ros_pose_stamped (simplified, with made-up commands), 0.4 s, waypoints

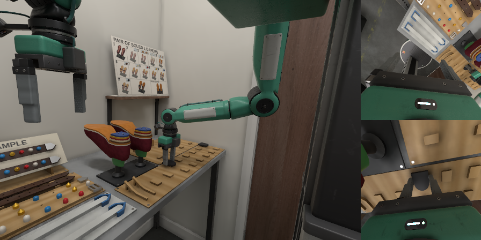R 425 -270 23, 0 0 -100, 2 -100 0, 42. L 340 193 301, 0 0 -100, 50 -86 0, 110. Base. Camera -37 343 353, 55 -82 -18, -83 -56 5
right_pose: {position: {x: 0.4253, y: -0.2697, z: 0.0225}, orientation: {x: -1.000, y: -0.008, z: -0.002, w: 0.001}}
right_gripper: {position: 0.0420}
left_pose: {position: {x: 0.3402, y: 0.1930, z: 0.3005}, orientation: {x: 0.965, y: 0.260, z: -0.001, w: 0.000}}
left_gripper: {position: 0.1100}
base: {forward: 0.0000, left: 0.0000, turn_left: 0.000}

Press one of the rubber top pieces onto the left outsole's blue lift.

right_pose: {position: {x: 0.4247, y: -0.2672, z: 0.1680}, orientation: {x: -1.000, y: -0.008, z: -0.001, w: 0.000}}
right_gripper: {position: 0.0360}
left_pose: {position: {x: 0.3399, y: 0.1928, z: 0.3006}, orientation: {x: 0.965, y: 0.260, z: -0.001, w: 0.001}}
base: {forward: 0.0001, left: 0.0001, turn_left: 0.000}
